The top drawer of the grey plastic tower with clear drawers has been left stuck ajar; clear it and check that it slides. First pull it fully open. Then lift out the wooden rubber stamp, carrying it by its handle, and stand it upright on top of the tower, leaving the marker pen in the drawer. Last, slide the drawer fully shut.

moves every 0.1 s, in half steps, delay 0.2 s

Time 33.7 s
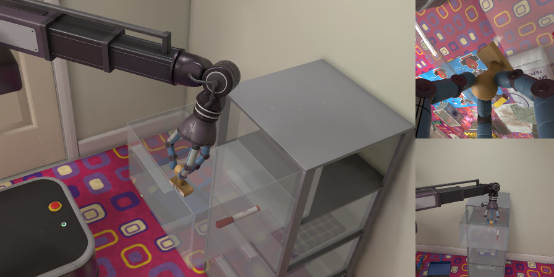C540 R498703468469593482584518450026t500479646i519510646m482510645e494646488

R500432500e501442501
R500432500e501442501
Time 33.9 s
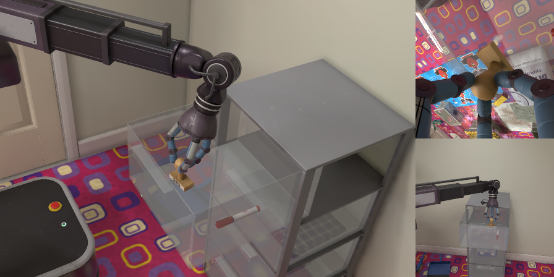C540 R498697468469593482584518450026t500479646i519510646m482510645e494638488

R500436500e497442500
R500444500e494442497
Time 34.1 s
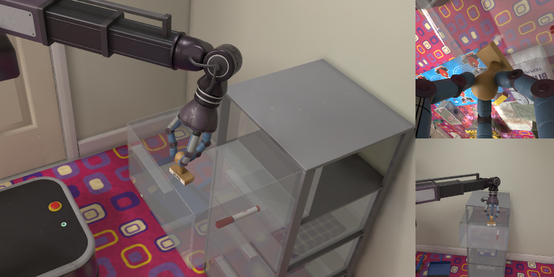C540 R498693468469593482584518450026t500479646i519510646m482510645e494636488

R500458500e494456497
R500474500e496474498
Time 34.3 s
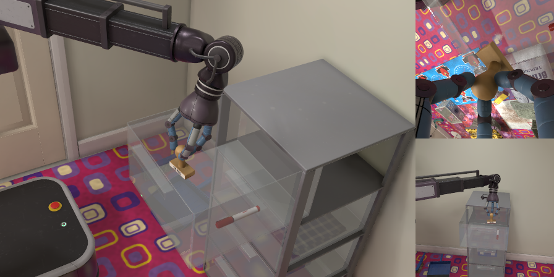C540 R498688468469593482584518450026t500479646i519510646m482510645e494631488

hold
hold
